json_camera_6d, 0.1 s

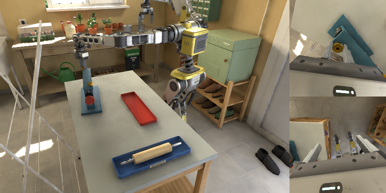R 14 -641 1682, 0 86 51, 77 -33 55, 110. L -437 -206 1374, 0 86 51, 74 35 -58, 30. Base. Camera 720, 0 -86 -51
{"right": {"position": [0.014, -0.641, 1.682], "rotation": [-0.640, -0.394, 0.660, 0.768, -0.326, 0.551], "gripper": 0.110}, "left": {"position": [-0.437, -0.206, 1.374], "rotation": [0.673, -0.380, 0.635, 0.740, 0.345, -0.577], "gripper": 0.030}, "base": [0.000, 0.000, 0.000]}

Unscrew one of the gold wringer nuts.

{"right": {"position": [0.014, -0.641, 1.681], "rotation": [-0.640, -0.394, 0.660, 0.768, -0.326, 0.551], "gripper": 0.110}, "left": {"position": [-0.437, -0.206, 1.374], "rotation": [0.255, -0.496, 0.830, 0.967, 0.132, -0.218], "gripper": 0.000}, "base": [0.000, 0.000, 0.000]}
